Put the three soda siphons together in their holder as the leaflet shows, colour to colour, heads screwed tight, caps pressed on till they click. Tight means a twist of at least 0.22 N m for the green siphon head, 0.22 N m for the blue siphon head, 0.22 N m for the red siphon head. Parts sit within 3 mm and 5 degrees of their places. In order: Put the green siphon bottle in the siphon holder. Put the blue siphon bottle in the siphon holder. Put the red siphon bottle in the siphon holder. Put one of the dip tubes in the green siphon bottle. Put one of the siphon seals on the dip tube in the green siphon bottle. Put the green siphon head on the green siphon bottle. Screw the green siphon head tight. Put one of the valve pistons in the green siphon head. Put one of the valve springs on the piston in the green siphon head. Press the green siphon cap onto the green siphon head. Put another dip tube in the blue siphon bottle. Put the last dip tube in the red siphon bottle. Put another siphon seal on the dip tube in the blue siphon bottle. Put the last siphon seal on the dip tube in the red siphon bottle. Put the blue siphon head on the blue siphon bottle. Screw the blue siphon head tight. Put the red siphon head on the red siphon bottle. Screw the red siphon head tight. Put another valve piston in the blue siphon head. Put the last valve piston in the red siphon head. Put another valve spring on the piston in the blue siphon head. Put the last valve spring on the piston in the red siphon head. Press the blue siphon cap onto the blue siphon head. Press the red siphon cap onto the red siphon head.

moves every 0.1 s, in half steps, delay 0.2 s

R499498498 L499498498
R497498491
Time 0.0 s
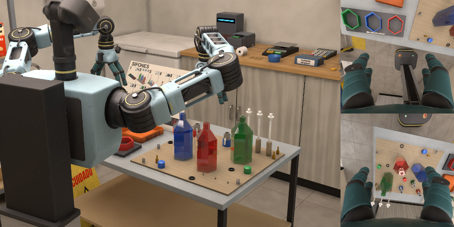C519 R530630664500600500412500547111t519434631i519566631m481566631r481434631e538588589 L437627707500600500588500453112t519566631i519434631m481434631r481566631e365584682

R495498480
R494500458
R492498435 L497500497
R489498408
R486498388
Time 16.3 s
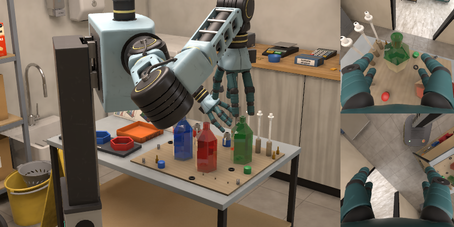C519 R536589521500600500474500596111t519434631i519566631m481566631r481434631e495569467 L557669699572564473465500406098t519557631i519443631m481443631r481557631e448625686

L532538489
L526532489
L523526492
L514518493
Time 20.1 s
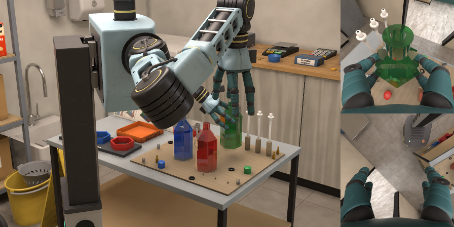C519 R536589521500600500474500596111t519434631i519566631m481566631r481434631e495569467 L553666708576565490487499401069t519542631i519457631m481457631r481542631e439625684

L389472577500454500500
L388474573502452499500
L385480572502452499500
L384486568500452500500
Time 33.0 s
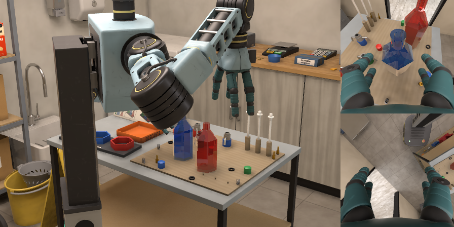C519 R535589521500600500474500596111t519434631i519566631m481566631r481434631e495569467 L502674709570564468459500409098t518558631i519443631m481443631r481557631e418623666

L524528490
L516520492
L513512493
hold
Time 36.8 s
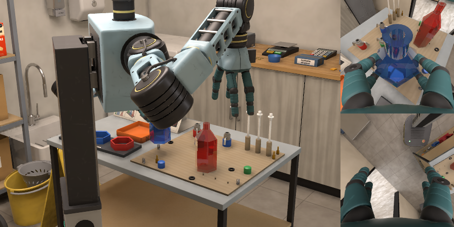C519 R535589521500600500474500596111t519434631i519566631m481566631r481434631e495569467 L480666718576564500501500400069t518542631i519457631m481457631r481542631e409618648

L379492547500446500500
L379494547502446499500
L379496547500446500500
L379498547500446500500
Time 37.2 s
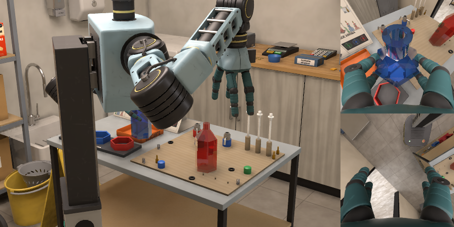C519 R535589521500600500474500596111t519434631i519566631m481566631r481434631e495569467 L460665727573564524531499405069t518542631i519457631m481457631r481542631e407616640

L379500549500446500500
L381504548501446502500
L381506548501446502500
L389508545501448502500
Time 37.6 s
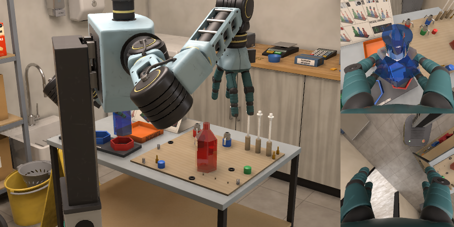C519 R535589521500600500474500596111t519434631i519566631m481566631r481434631e495569467 L440665736562564544558499419069t518542631i519457631m481457631r481542631e407615636

L398508542502452499500
L416506533502460499500
L440504523501472502500
L463502515501482502500
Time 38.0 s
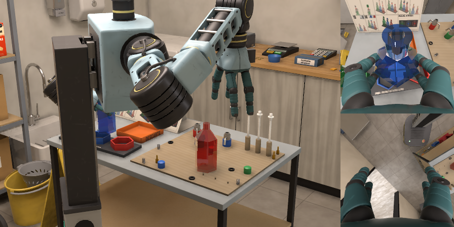C519 R535589521500600500474500596111t519434631i519566631m481566631r481434631e495569467 L422666743548564560578499438069t518542631i519457631m481457631r481542631e408615637

L482500508
hold
L498498501500498500500
hold
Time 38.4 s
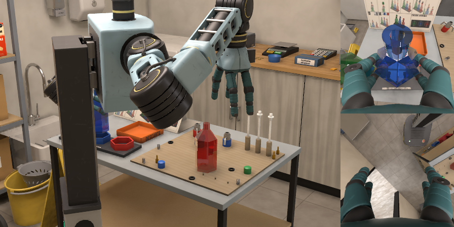C519 R535589521500600500474500596111t519434631i519566631m481566631r481434631e495569467 L417667746543564563583500444069t518542631i519457631m481457631r481542631e408615637

L499498498
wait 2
L501500497
L501502497
L502508495
L502512495502500499500
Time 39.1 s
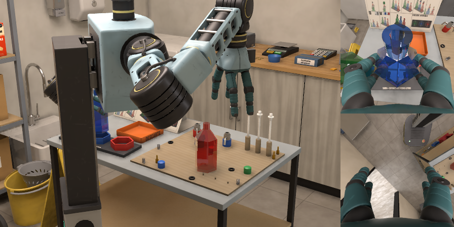C519 R535589521500600500474500596111t519434631i519566631m481566631r481434631e495569467 L417667746543564563583500444069t518542631i519457631m481457631r481542631e408616637

L501516496
L501520497
L501522497
L501526497
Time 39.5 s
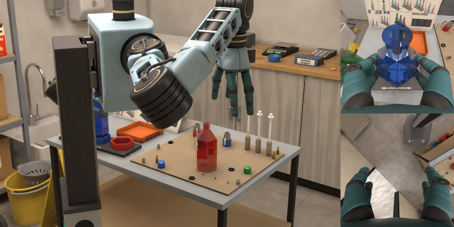C519 R535589521500600500474500596111t519434631i519566631m481566631r481434631e495569467 L417669745543564564583500444069t518542631i519457631m481457631r481542631e409616637

L502528499
L501532497
L502528499
L501522497
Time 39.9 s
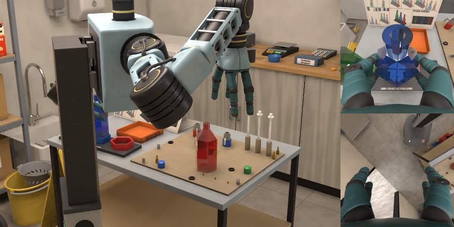C519 R535589521500600500474500596111t519434631i519566631m481566631r481434631e495569467 L417674745543564564583500444069t518542631i519457631m481457631r481542631e410618638

L501514497
L501508497
hold
hold
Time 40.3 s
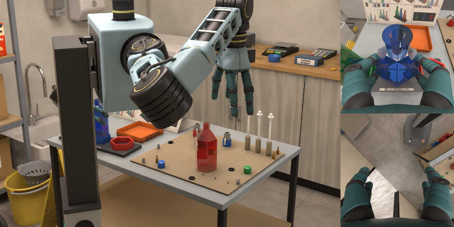C519 R535589521500600500474500596111t519434631i519566631m481566631r481434631e495569467 L417678745543564564583500444069t518542631i519457631m481457631r481542631e412620640

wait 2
L501504497t500482498i500530495m500530495r500472495
Lt499500500i500499500m500499500r500499500
Lt500502500i500498500m500498500r500502500
Lt500504500i500496500m500496500r500504500
L500502500t500511500i500492500m500492500r500511500
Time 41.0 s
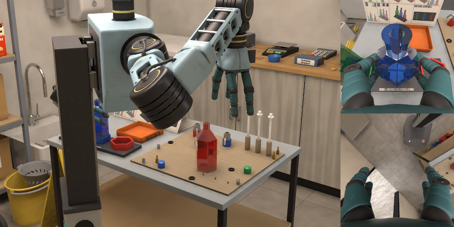C519 R535589521500600500474500596111t519434631i519566631m481566631r481434631e495569467 L418679745543564564583500444073t518543631i519454631m481454631r481543631e412620640

Lt500514500i500486500m500486500r500514500
Li500489500m500490500r500511500
Lt500505500i500496500m500495500
hold
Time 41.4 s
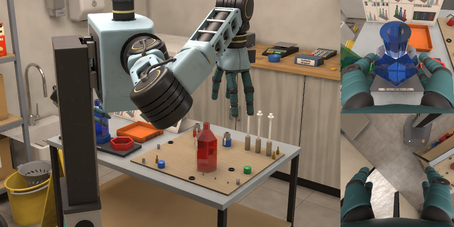C519 R535589521500600500474500596111t519434631i519566631m481566631r481434631e495569467 L418679745543564564583500444098t518556631i519442631m481443631r481555632e412620640

L500500500m500501500
Le491492499
Le481482500
Le471474502
L497496497
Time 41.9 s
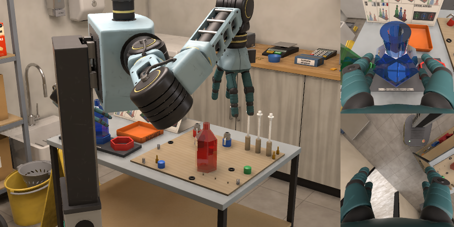C519 R535589521500600500474500596111t519434631i519566631m481566631r481434631e495569467 L418679745543564564583500444099t518558631i519443631m481443631r481557631e411619640

L495488491
L487474481
L483462470
L473448459
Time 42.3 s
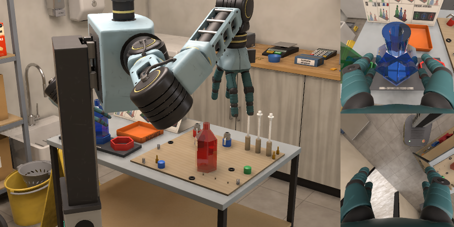C519 R535589521500600500474500596111t519434631i519566631m481566631r481434631e495569467 L417677744543564564583500444098t518558631i519443631m481443631r481557631e407616639

L468436452
L467430448e499474443
L473428446500504500500e497470444
L491428450500508500500e495466451
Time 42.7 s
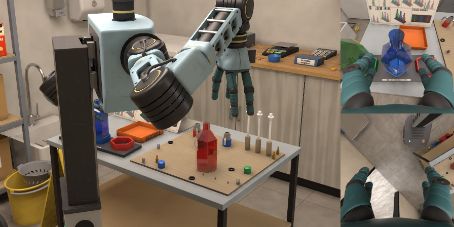C519 R535589521500600500474500596111t519434631i519566631m481566631r481434631e495569467 L412668736542564564583500444098t518558631i519443631m481443631r481557631e405610630

L513428457500514500500e485456458
L544430468501522497500e483456470
L572434477503530497500
L598444483503538497500
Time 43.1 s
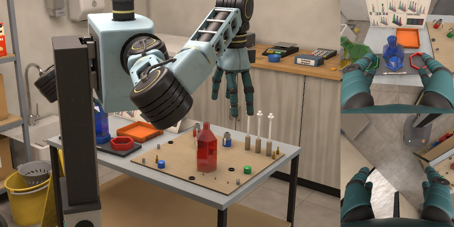C519 R535589521500600500474500596111t519434631i519566631m481566631r481434631e495569467 L411657729545564562581501441098t518558631i519443631m481443631r481557631e404606624

L615458483502542495500e501502502
L624476480502546495500e512524511
L627494477502548495500e526548514
L629508474502548495500e530552519
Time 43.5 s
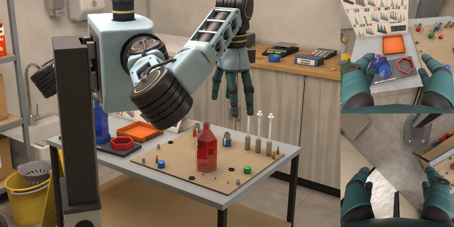C519 R535589521500600500474500596111t519434631i519566631m481566631r481434631e495569467 L427648725558563553567501426098t518558631i519443631m481443631r481557631e403602621

L629518470502550495500
L630520467502550495500
L629522463501550496500
L625522458501548496500
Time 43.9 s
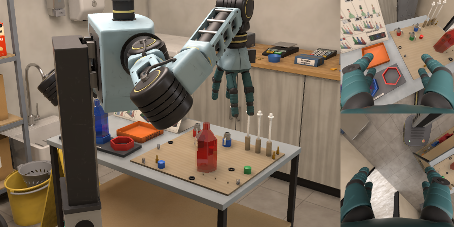C519 R535589521500600500474500596111t519434631i519566631m481566631r481434631e495569467 L451649719573560534542501409098t518558631i519443631m481443631r481557631e407610625

L624522455500548494500
L623524451500548494500
L621522447501550496500
L622522443501550496500
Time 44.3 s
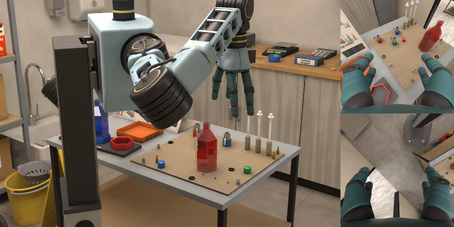C519 R535589521500600500474500596111t519434631i519566631m481566631r481434631e495569467 L469653712580558516519500402098t518558631i519443631m481443631r481557631e408613629

L619522439501550496500
L617524436498548494500
L615522434498548494500
L607520435499544496500
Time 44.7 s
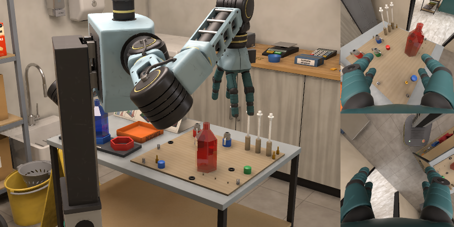C519 R535589521500600500474500596111t519434631i519566631m481566631r481434631e495569467 L492657700583555490488501401098t518558631i519443631m481443631r481557631e411619638

L595518439499540496500e523524560
L572514452499532498500
L551512465499524498500
L529506479
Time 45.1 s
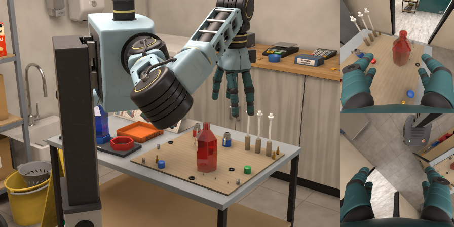C519 R535589521500600500474500596111t519434631i519566631m481566631r481434631e495569467 L508660689579553471465500406098t518558631i519443631m481443631r481557631e415623647

L515504488
L505502496500502500500
L502500499500502500500
hold
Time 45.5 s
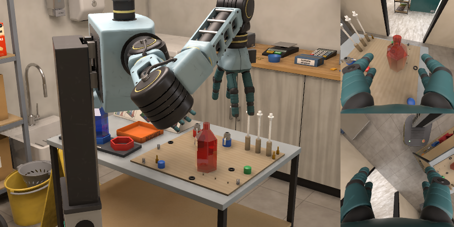C519 R535589521500600500474500596111t519434631i519566631m481566631r481434631e495569467 L512661686578553466460500408098t518558631i519443631m481443631r481557631e417624649

hold
hold
L504506499
L511512496
L522524490
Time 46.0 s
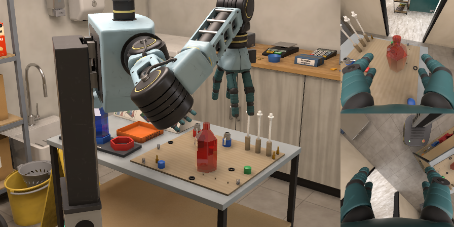C519 R535589521500600500474500596111t519434631i519566631m481566631r481434631e495569467 L512661686577553465459500409098t518558631i519443631m481443631r481557631e417625650

L531534487500498500500
L543546483
L550552480
L552554478500498500500
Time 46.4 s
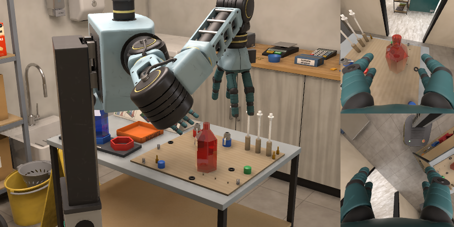C519 R535589521500600500474500596111t519434631i519566631m481566631r481434631e495569467 L516665684578553466459500409098t518558631i519443631m481443631r481557631e420627650

L548550479
L543546483500498500500
L537540485
L530534488
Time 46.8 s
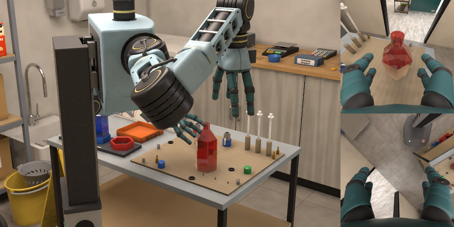C519 R535589521500600500474500596111t519434631i519566631m481566631r481434631e495569467 L524674681578553466460500408098t518558631i519443631m481443631r481557631e426630649

L524526490
L516520492
L511514496
hold
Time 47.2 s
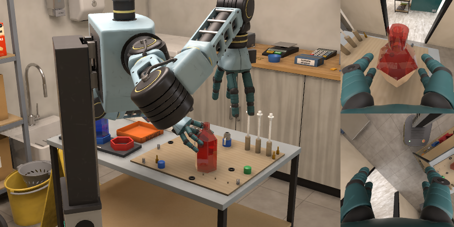C519 R535589521500600500474500596111t519434631i519566631m481566631r481434631e495569467 L530679678578553466460500408098t518558631i519443631m481443631r481557631e430632649

hold
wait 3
Lt500494501i500504500m500505500r500496500
hold
Lt500495500i500504500m500505500
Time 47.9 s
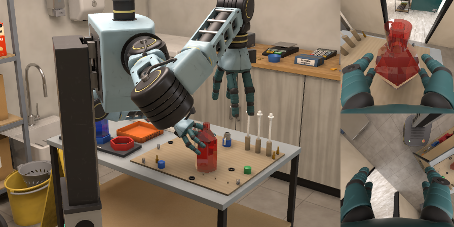C519 R535589521500600500474500596111t519434631i519566631m481566631r481434631e495569467 L531681678578553467461500408098t518557631i519443631m481443631r481557631e431632649

Lt500496500i500504500m500505500r500496500
Lt500496500i500504500m500505500r500496500
Lt500496500i500504500m500505500
Lt500496500i500504500m500505500r500496500
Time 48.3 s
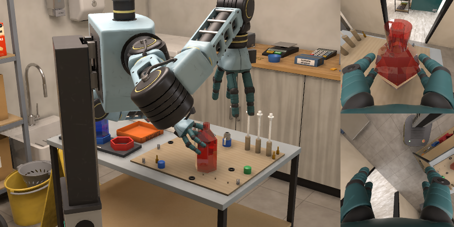C519 R535589521500600500474500596111t519434631i519566631m481566631r481434631e495569467 L531681678578553467461500408086t518551631i519448631m481449631r481552631e431632649

Lt500496500i500504500m500505500r500496500
Lt500496500i500504500m500505500r500496500
Lt500496500i500504500m500505500r500496500
Lt500501500i500504500m500501500r500496500
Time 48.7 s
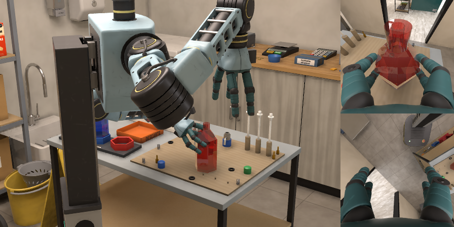C519 R535589521500600500474500596111t519434631i519566631m481566631r481434631e495569467 L531681678578553467461500408076t518545631i519453631m481455631r481547631e431632649

Li500504500r500496500
Li500504500r500496500
Lt500493500i500510500m500511500r500490500
Lt500478497i500531495m500532495r500469495
Lt500466493i500549485m500550485r500451486
Lt500464491i500553481m500554480r500446481
Li500553481
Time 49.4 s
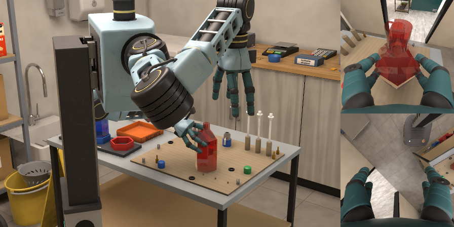C519 R535589521500600500474500596111t519434631i519566631m481566631r481434631e495569467 L531681678578553467461500408069t518542631i519457631m481457631r481543631e431632649

L498498501
L498494501
L498488501
L498474501
L498462501
L498456501
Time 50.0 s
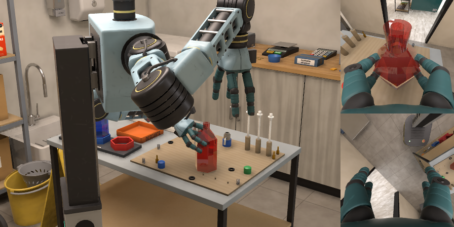C519 R536589521500600500474500596111t519434631i519566631m481566631r481434631e495569467 L531680678578553467461500408069t518542631i519457631m481457631r481542631e431632649

L497454499
L498460501
L498470501
hold
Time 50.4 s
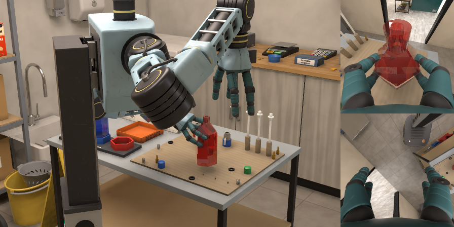C519 R536589521500600500474500596111t519434631i519566631m481566631r481434631e495569467 L531673678578553467461500408069t518542631i519457631m481457631r481542631e429631649

hold
hold
L496496499
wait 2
B498496500
B493485499
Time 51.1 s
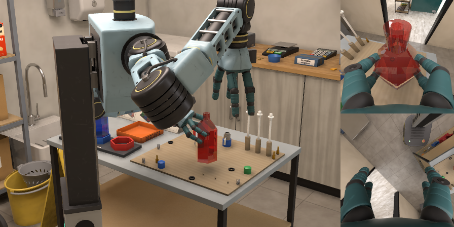C519 R536589521500600500474500596111t519434631i519566631m481566631r481434631e495569467 L531671678578553467461500408069t518542631i519457631m481457631r481542631e428631649

B486472497
B483465497
B484468497
B490480498
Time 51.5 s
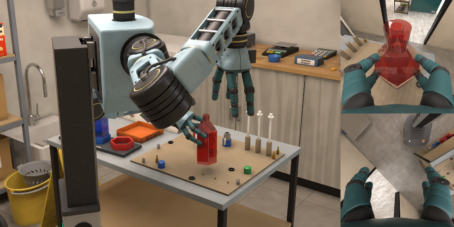C519 R534588515500600499474501597111t519434631i519566631m481566631r481434631e492569456 L530672671578553466460499408069t518542631i519457631m481457631r481542631e426631639

hold
hold
hold
L501500504
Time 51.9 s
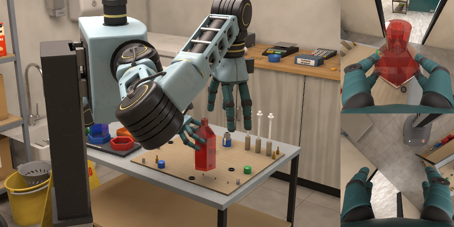C519 R531589502500600501475499597111t519434631i519566631m481566631r481434631e492568450 L528670660578553466460501408069t518542631i519457631m481457631r481542631e426631634

hold
hold
hold
hold
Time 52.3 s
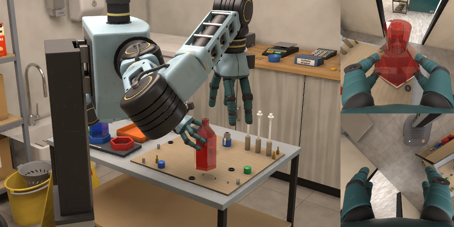C519 R532589505500600500475500597111t519434631i519566631m481566631r481434631e491569451 L528671662578553466460500408069t518542631i519457631m481457631r481542631e426631634

hold
Le494498508
Le475486536
Le457472570
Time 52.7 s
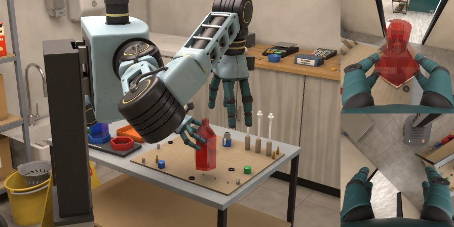C519 R532589505500600500475500597111t519434631i519566631m481566631r481434631e491569451 L529671662578553466460500408069t518542631i519457631m481457631r481542631e426631634

Le449458596
Le451450608
Le461442613
Le472438614
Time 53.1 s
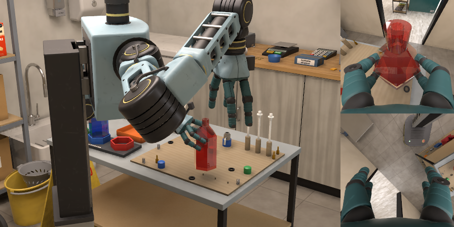C519 R532589505500600500475500597111t519434631i519566631m481566631r481434631e491569451 L529671661578553466460500408069t518542631i519457631m481457631r481542631e419625647

Le485432613
Le496434605
Le500450574
hold
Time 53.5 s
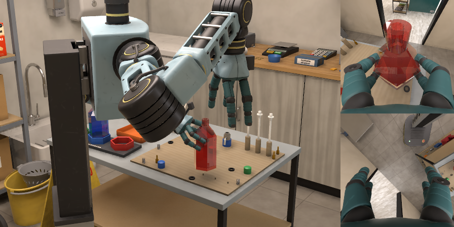C519 R532589505500600500475500597111t519434631i519566631m481566631r481434631e491569451 L529671662578553466460500408069t518542631i519457631m481457631r481542631e416615666

hold
hold
hold
Le503490514
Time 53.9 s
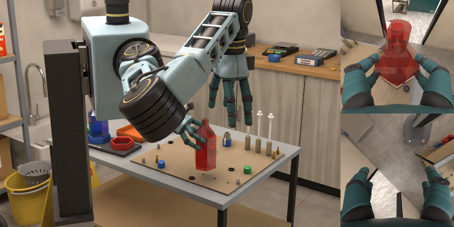C519 R532589505500600500475500597111t519434631i519566631m481566631r481434631e491569451 L528671662578553466460500408069t518542631i519457631m481457631r481542631e416612671

Le510470541
Le518450564
Le525442572
Le529444566
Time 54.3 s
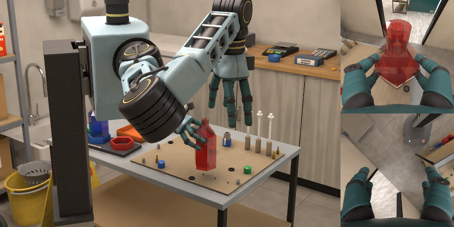C519 R532589505500600500475500597111t519434631i519566631m481566631r481434631e491569451 L529671662578553466460500408069t518542631i519457631m481457631r481542631e417608675

Le529452553
Le526458544
L493496505500496500500
L486494513500490500500
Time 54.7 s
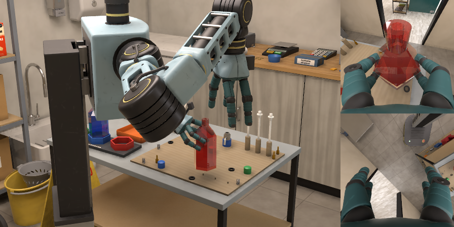C519 R532589505500600500475500597111t519434631i519566631m481566631r481434631e491569451 L529671662578553466460500408069t518542631i519457631m481457631r481542631e422600685

L471490527500476500500
L460486544500462500500
L445484560500446500500
L434482572500436500500
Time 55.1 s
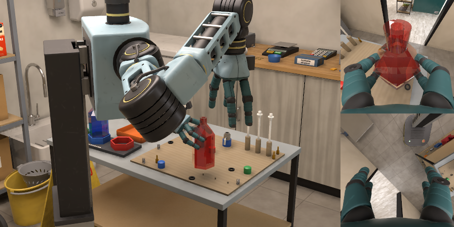C519 R532589505500600500475500597111t519434631i519566631m481566631r481434631e491569451 L525670666581553475470500405069t518542631i519457631m481457631r481542631e418597685

L426482579502428499500
L420482581502424499500
L420484581502422499500e432504414
L417486578500422500500e436522391
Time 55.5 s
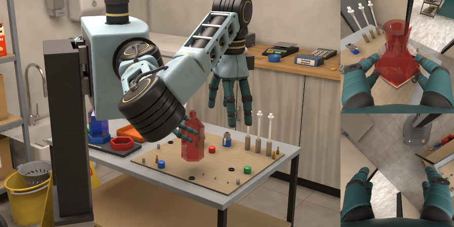C519 R532589505500600500475500597111t519434631i519566631m481566631r481434631e491569451 L515668679584553507508500400069t518542631i519457631m481457631r481542631e407593677

L416488576500420500500
L413490573500420500500
L412490571502420499500e472536391
L412490569502420499500
